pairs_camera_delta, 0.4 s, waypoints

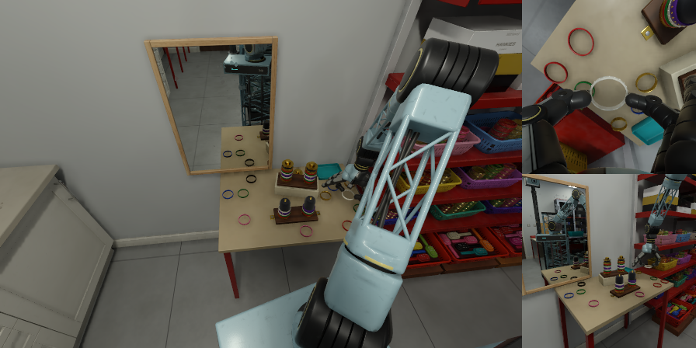R 412 93 1065, -1 70 72, -77 -46 44, 48, tips 0 -37 159, 30 114 166, 0 34 161, -30 111 168. Base. Camera 955, 0 -71 -71

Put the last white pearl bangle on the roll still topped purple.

position x=-85 y=+5 z=-52 rotation rx=-0.5 ry=-0.2 rz=+0.2 grip=-15 thumb thumb_x=+0 thumb_y=+11 thumb_z=-5 index index_x=+0 index_y=-4 index_z=+3 middle middle_x=+0 middle_y=-18 middle_z=-7 ring ring_x=+0 ring_y=-4 ring_z=+2
